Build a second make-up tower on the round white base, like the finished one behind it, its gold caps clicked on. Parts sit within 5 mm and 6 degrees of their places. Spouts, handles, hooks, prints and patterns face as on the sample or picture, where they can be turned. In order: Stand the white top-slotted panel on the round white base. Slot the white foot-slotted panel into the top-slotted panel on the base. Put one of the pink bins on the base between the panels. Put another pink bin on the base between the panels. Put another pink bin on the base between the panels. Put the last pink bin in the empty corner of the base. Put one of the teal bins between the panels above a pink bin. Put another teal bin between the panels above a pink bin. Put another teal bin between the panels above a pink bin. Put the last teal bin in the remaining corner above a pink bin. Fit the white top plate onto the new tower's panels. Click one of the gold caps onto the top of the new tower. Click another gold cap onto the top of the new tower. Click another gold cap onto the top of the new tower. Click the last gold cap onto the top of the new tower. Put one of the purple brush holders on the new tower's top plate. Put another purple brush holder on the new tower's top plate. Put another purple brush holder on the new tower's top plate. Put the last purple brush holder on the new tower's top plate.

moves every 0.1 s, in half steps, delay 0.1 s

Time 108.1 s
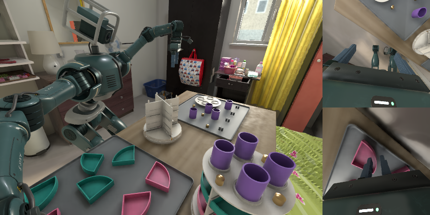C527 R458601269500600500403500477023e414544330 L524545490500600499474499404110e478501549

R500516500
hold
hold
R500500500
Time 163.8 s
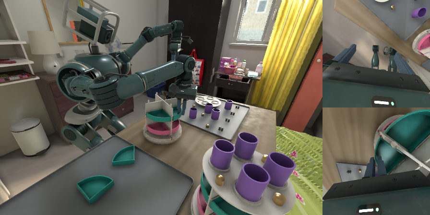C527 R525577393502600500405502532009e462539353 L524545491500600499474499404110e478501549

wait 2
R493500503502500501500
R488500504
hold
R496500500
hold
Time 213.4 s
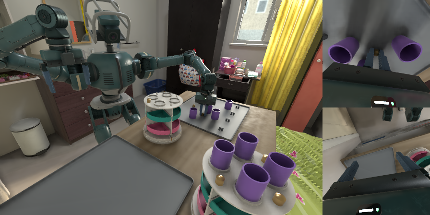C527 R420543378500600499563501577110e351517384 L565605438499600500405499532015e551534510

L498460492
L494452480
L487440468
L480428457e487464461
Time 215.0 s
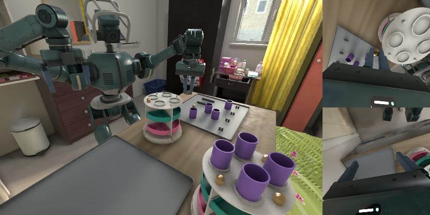C527 R420543378500600499563501577110e351517384 L529557398500600500405499532015e529512472

L430508439
L446510454
L464508470
L483504485
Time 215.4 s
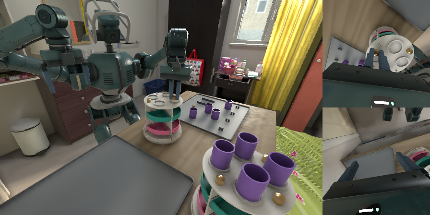C527 R420543378500600499563501577110e351517384 L515558385500600501405499532015e517514459

hold
hold
hold
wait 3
L499510502
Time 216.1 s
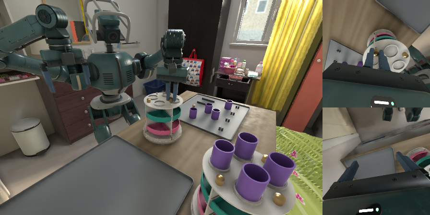C527 R420543378500600499563501577110e351517384 L512558383499600500405499532015e515515457

L499520502
L500524500
L500522500
L500512500
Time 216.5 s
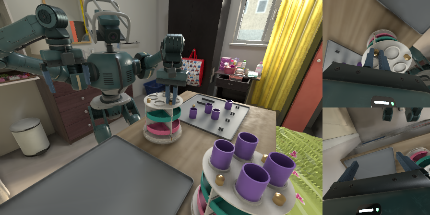C527 R420543378500600499563500577110e351517384 L512562383499600500405499532015e517516457

hold
hold
L500502500500500500510
L500502500500500500507
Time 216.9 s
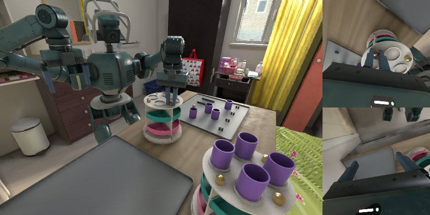C527 R420543378500600499563500577110e351517384 L512563383499600500405499532016e517516458

hold
hold
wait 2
L500490500
L500480500
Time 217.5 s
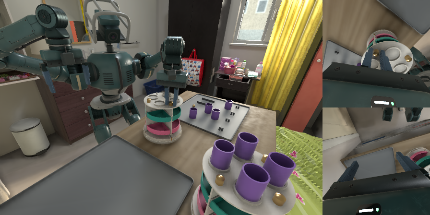C527 R420543378500600499563500577110e351517384 L512563383499600500405499532022e517516458

L500478500
L500480500499500502500
hold
L500496500500500500478
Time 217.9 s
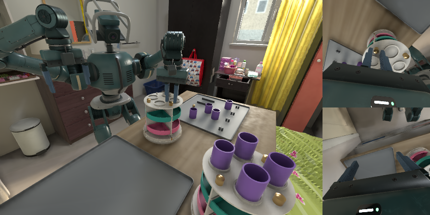C527 R420543378500600499563500577110e351517384 L512559383499600500405499532022e516515457

L500502500
hold
hold
hold
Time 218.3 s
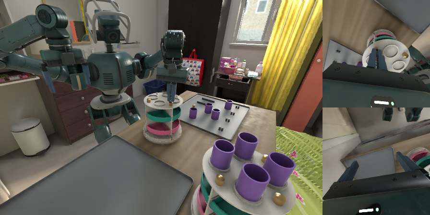C527 R420543378500600499563500577110e351517384 L512559383499600500405499532000e516515457

hold
L500512500
L501522498
L504528498
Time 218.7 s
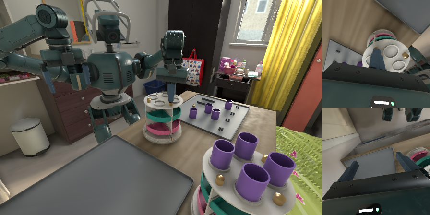C527 R420543378500600499563500577110e351517384 L512560383499600500405499532000e516515458

L504540498
L505550496
L505558496
L505558496
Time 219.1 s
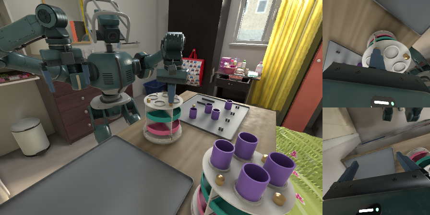C527 R420543378501600499563501577110e351517384 L512560383499600498405500532000e517516458

hold
hold
L502524501
L499494502506500501530
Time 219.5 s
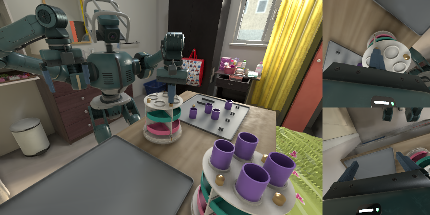C527 R420543378501600499563501577110e351517384 L512560383499600497405500532000e517516458

L500478504
L502470508
L513478517
L527490531
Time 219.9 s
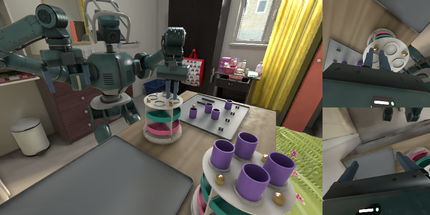C527 R420543378500600499563500577110e351517384 L513556384498600500405499532022e516515458

L545494552e546480555
L557496571
L562504579
L560512580
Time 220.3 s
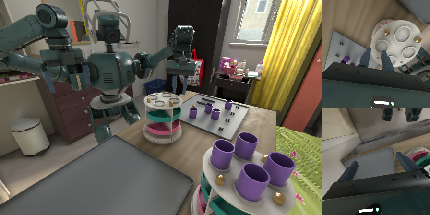C527 R420543378501600499563500577110e351517384 L523555396499600500405499532030e525511469

L557522583
L553532585
L547540584
L542546583
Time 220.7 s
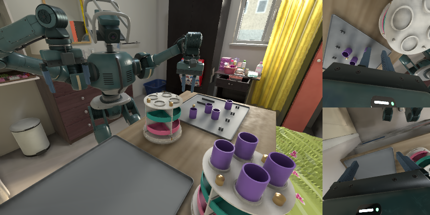C527 R420543378500600499563500577110e351517384 L535561414499600499405499532030e538513487

L538552583e532524584
L536554582
L534554581
L534558581
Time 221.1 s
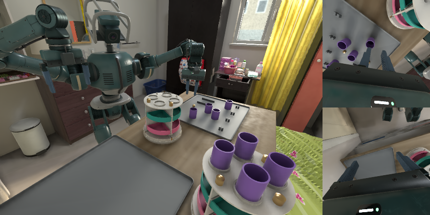C527 R420543378500600499563500577110e351517384 L543572432499600499405499532030e545518505

L533560580
L533560580
L533560580
L532562577
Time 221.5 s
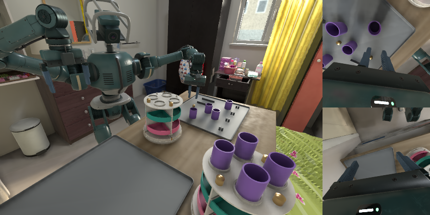C527 R420543378500600499563500577110e351517384 L550584449499600499405499532030e549528523

L530558573
L527552566
L520538550
L513526532
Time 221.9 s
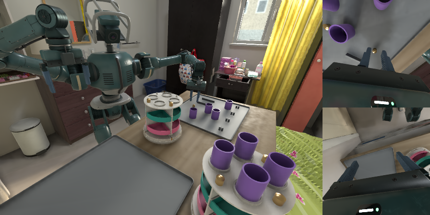C527 R420543378500600499563500577110e351517384 L556596464499600499405499532030e547538538

L507514516
hold
hold
hold
hold
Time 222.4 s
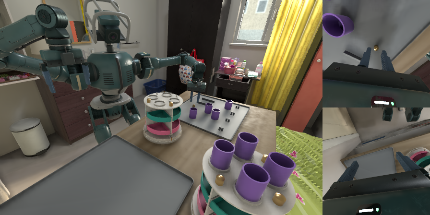C527 R420543378500600499563500577110e351517384 L557598467499600500405499532030e546541542

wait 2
L500514500
L500530500
L500538500
L500534500498500499470
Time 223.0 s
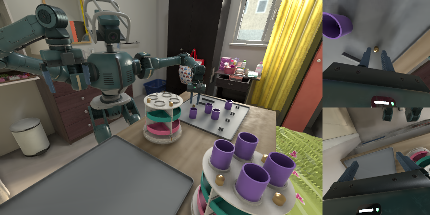C527 R420543378500600499563501577110e351517384 L557602467499600500405499532030e547542541

L500522500
hold
L500502500
hold
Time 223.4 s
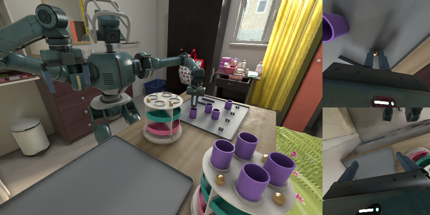C527 R420543378500600499563501577110e351517384 L557606468500600499405500532015e547543542

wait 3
L500484500
L498466499
L493460493
L484462488
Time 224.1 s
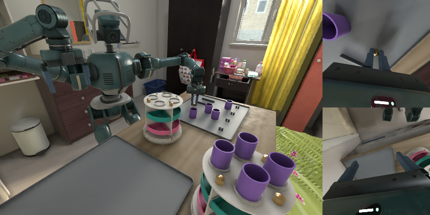C527 R420543378500600499563501577110e351517384 L557603467500600499405500532015e546542542

L472460477
L457458466
L445452456
L436444448
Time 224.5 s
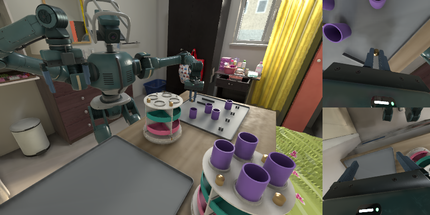C527 R420543378500600499563501577110e351517384 L551594463500600499405500532015e547539538

L432440446e504448441
L432440446
L432440446
L431440445
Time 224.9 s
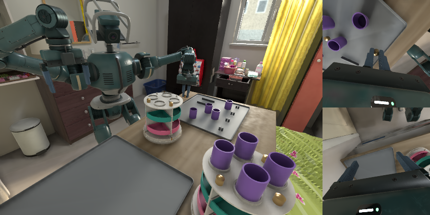C527 R420543378500600499563501577110e351517384 L537582451500600499405500532015e548529526

L431440445
L431442445
L431444445e474448429
L428446441
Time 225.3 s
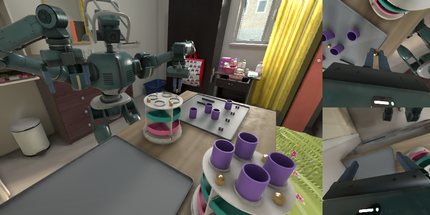C527 R420543378500600499563501577110e351517384 L523569439499600499405500532015e546519511

L430450435
L434458432500502500500
L437476432
L442492435e459480430
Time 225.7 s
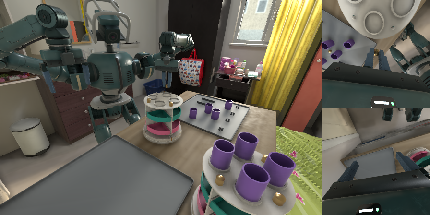C527 R420543378500600499563501577110e351517384 L508558426499600500405500532015e538510494

L456504449
L472506466
L486506484
hold
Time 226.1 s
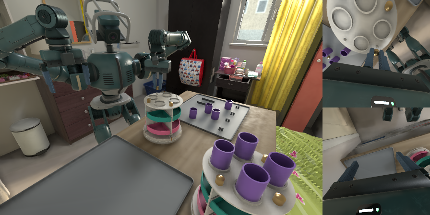C527 R420543378500600499563501577110e351517384 L498558415499600500405499532015e531507482

hold
hold
hold
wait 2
L500508500
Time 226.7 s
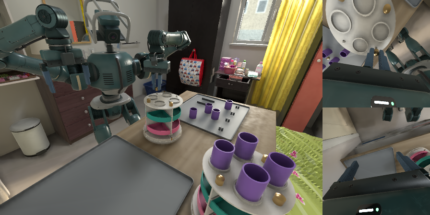C527 R420543378500600499563501577110e351517384 L497558414499600499405499533015e531507482

L500518500
L501524498
L500520500
L500512500
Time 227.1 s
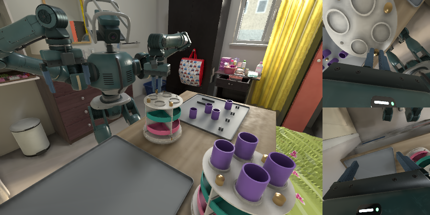C527 R420543378500600499563500577110e351517384 L497562414499600499405499533015e532508481

hold
hold
L500500500500500500510
L500500500500500500507
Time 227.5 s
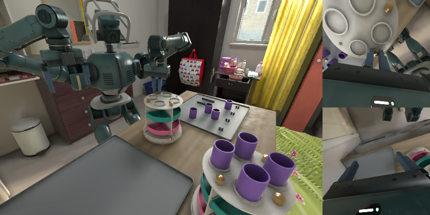C527 R420543378500600499563500577110e351517384 L497563414499600499405499533016e532509481

hold
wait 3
L500492500
L498482499
L498478499
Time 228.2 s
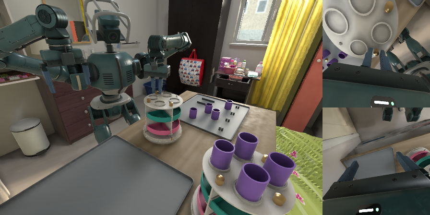C527 R420543378500600499563500577110e351517384 L497562414499600499405499532022e532509481

L500482500
L500490500
L500496500500500500478
L500500500
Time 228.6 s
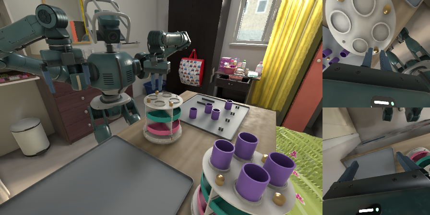C527 R420543378500600499563501577110e351517384 L497558414499600499405499532022e531507481

L500502500
hold
hold
hold
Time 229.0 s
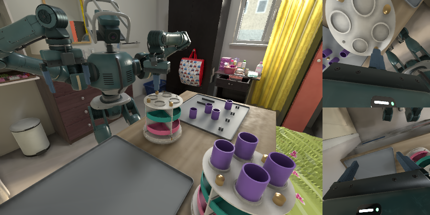C527 R420543378500600499563501577110e351517384 L497558414499600499405500532000e531507481

L502510501
L502520501
L504524500
L504532500
